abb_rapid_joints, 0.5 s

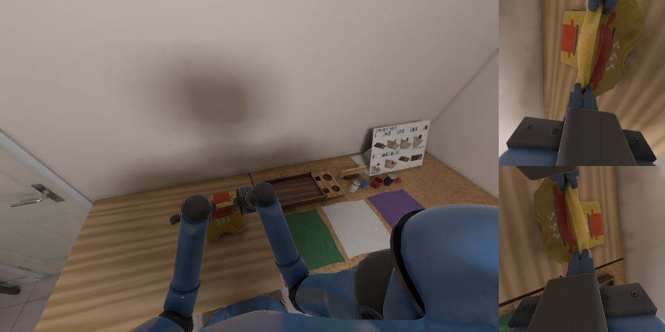R joints -15 3 132 10 -103 -73, 478 -67 210, 46 31 -83, 88 -1 48, 4. L joints -28 8 129 -14 -110 -71, 480 60 210, 47 0 -88, -88 2 -47, 6. Torso joints 787. Base. Camera 108 -21 819, 67 -18 -72, -26 -97 0
T_ROB_R: MoveAbsJ [-15.2,3.2,132.3,10.4,-103.0,-73.5], vmax, fine, tool0;
T_ROB_R: g_MoveTo 4.3;
T_ROB_L: MoveAbsJ [-27.8,7.9,128.6,-13.6,-110.4,-70.8], vmax, fine, tool0;
T_ROB_L: g_MoveTo 6.1;
Set_torso [786.8];
Set_base [0.0,0.0,0.0];

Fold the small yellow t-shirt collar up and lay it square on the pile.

T_ROB_R: MoveAbsJ [-12.7,9.7,120.7,13.1,-104.9,-74.0], vmax, fine, tool0;
T_ROB_R: g_MoveTo 1.2;
T_ROB_L: MoveAbsJ [-23.6,13.7,117.1,-8.7,-110.8,-71.7], vmax, fine, tool0;
T_ROB_L: g_MoveTo 4.1;
Set_base [0.0,-0.2,0.0];
